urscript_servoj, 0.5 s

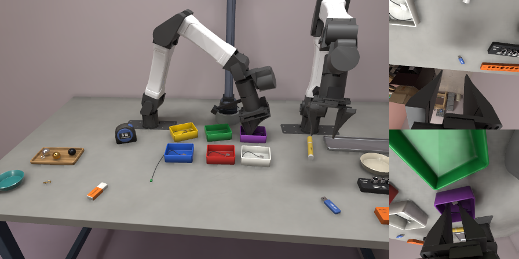R joints 78 18 107 35 87 -9, 136 74 823, 2 35 -94, -100 4 -1, 19. L joints 9 -13 111 55 89 -1, 340 252 953, 45 -10 -89, 18 98 -1, 50. Camera 1033 8 1361, -85 -12 -51, -12 99 -3
servoj([1.3663, 0.3125, 1.8597, 0.6150, 1.5213, -0.1583]) # right
rq_move(191) # right
servoj([0.1571, -0.2295, 1.9300, 0.9644, 1.5472, -0.0185]) # left
rq_move(86) # left

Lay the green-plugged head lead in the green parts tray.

servoj([1.3629, 0.2136, 1.7754, 0.7798, 1.5527, -0.0608]) # right
